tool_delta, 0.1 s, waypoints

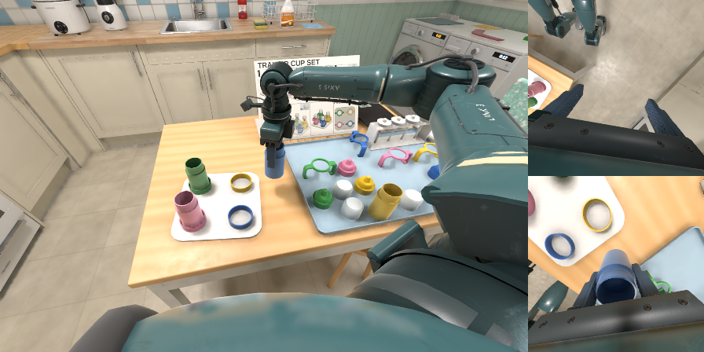R 30 387 464, 1 100 0, 31 0 95, 56. L -429 154 -73, 0 100 0, -85 0 -53, 110. Base. Head -32 45. Camera 526, 0 71 71, 100 0 0

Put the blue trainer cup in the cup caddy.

R541388501501499474490 L499499500 B500500500 E501500
